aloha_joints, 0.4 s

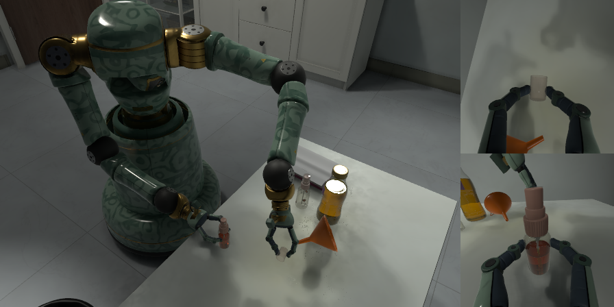R joints 38 -7 -46 70 61 -6 35, 494 187 41, 64 76 -14, 76 -64 0, 24, tips 0 -17 96, 0 18 96. L joints 106 57 -111 83 63 -32 93, 596 307 82, 59 -2 -81, -54 -75 -38, 15, tips 0 14 96, 0 -12 96. Torso joints 14. Camera 1008 124 730, -76 12 -64, 16 99 0
[1.848, 1.003, -1.938, 1.441, 1.107, -0.562, 1.617, 0.17, 0.000, 0.014, 0.096, 0.000, -0.012, 0.096, 0.666, -0.116, -0.797, 1.216, 1.061, -0.101, 0.617, 0.29, 0.000, -0.017, 0.096, 0.000, 0.018, 0.096, 0.014]

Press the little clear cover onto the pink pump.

[1.975, 1.101, -2.065, 1.636, 0.995, -0.463, 1.088, 0.00, 0.000, 0.005, 0.093, 0.000, 0.002, 0.090, 0.671, -0.111, -0.808, 1.209, 1.071, -0.091, 0.619, 0.11, 0.000, -0.007, 0.093, 0.000, 0.002, 0.091, 0.014]
